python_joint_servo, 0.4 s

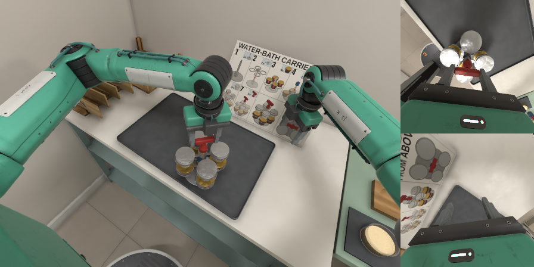R joints 102 24 -104 64 -76 87 -96, 742 -179 145, 0 0 -100, -71 -70 0, 71. L joints 93 22 -79 104 96 -102 -51, 516 24 190, 0 0 -100, 71 -70 0, 59. Torso joints 618. Base. Camera 216 -126 628, 55 30 -77, 54 -84 6
right.servo_j([1.783, 0.416, -1.815, 1.120, -1.329, 1.513, -1.674])
right.gripper.move(0.071)
left.servo_j([1.628, 0.384, -1.371, 1.819, 1.672, -1.772, -0.898])
left.gripper.move(0.059)
torso.move(0.618)
base.move(0.000, 0.000, 0.000)

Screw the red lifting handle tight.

right.servo_j([1.783, 0.415, -1.815, 1.117, -1.329, 1.514, -1.675])
left.servo_j([1.600, 0.379, -1.351, 1.817, 1.657, -1.793, -1.410])
left.gripper.move(0.050)
